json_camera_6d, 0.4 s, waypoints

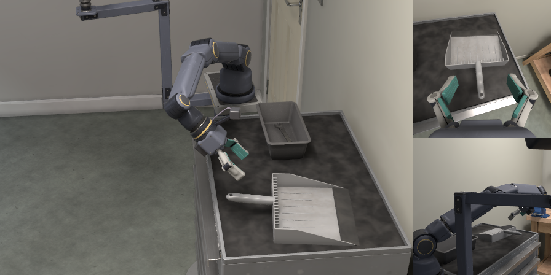R 93 74 1702, 72 66 23, -14 45 -88, 96. Camera 1106, -1 -85 -53
{"arm": {"position": [0.093, 0.074, 1.702], "rotation": [0.683, -0.601, -0.415, -0.138, 0.453, -0.881], "gripper": 0.096}}

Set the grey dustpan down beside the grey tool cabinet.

{"done": true}
